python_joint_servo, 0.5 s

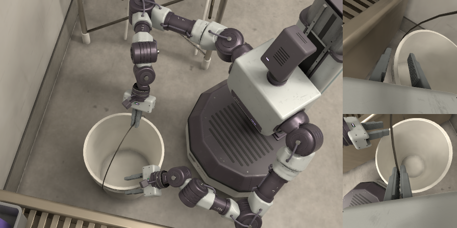R joints 73 63 -59 133 -71 -10 -60, 483 -192 475, 45 44 -78, 59 -80 -11, 5. L joints 42 19 -47 105 -41 -57 76, 616 -35 392, 71 -43 -56, -48 -87 6, 42. Torso joints 187. Camera 795 326 2056, -27 -29 -92, -83 55 7
right.servo_j([1.273, 1.106, -1.031, 2.314, -1.231, -0.171, -1.043])
right.gripper.move(0.005)
left.servo_j([0.731, 0.324, -0.821, 1.828, -0.715, -0.994, 1.323])
left.gripper.move(0.042)
torso.move(0.187)

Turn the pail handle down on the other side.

right.servo_j([1.276, 1.108, -1.029, 2.317, -1.232, -0.169, -1.041])
right.gripper.move(0.000)
left.servo_j([0.725, 0.321, -0.943, 1.708, -0.442, -0.921, 1.090])
left.gripper.move(0.002)
